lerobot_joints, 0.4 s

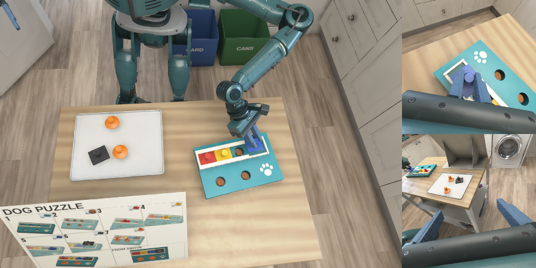R joints -32 42 74 131 -69 88 -31, 288 -392 243, 68 53 -51, 62 -79 0, 110. L joints 84 68 -99 110 -140 86 106, 490 445 90, 38 57 -73, 83 -55 1, 20. Torso joints 373. Base. Camera 833 237 876, -41 3 -91, -8 99 7
{"right_j1.pos": -31.9, "right_j2.pos": 41.7, "right_j3.pos": 74.1, "right_j4.pos": 130.8, "right_j5.pos": -69.5, "right_j6.pos": 87.6, "right_j7.pos": -30.8, "right_grip.pos": 100, "left_j1.pos": 84.1, "left_j2.pos": 68.3, "left_j3.pos": -99.1, "left_j4.pos": 109.9, "left_j5.pos": -139.9, "left_j6.pos": 86.4, "left_j7.pos": 105.9, "left_grip.pos": 18, "t1.pos": 373.1, "forward.pos": 0.0, "left.pos": 0.0, "turn_left.pos": 0.0}

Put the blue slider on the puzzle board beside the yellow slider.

{"right_j1.pos": -32.0, "right_j2.pos": 41.7, "right_j3.pos": 74.1, "right_j4.pos": 130.8, "right_j5.pos": -69.5, "right_j6.pos": 87.6, "right_j7.pos": -30.8, "right_grip.pos": 100, "left_j1.pos": 82.0, "left_j2.pos": 67.1, "left_j3.pos": -99.5, "left_j4.pos": 106.7, "left_j5.pos": -140.6, "left_j6.pos": 86.0, "left_j7.pos": 108.6, "left_grip.pos": 0, "t1.pos": 373.1, "forward.pos": -0.1, "left.pos": 0.0, "turn_left.pos": 0.0}
